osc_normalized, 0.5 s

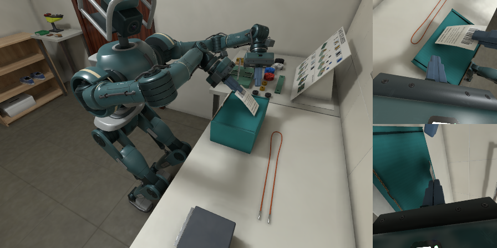R 493 68 188, 82 -1 -57, 57 -2 82, 0. L 544 169 176, 25 -62 -74, -92 -38 1, 0. Base. Camera 633 -601 582, -38 67 -64, 89 46 -4

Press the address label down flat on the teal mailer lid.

[-0.126, 0.001, -0.274, 0.000, 0.000, 0.000, 1.00, 0.021, -0.287, -0.078, 0.000, 0.000, 0.000, 1.00, 0.000, 0.000, 0.000]
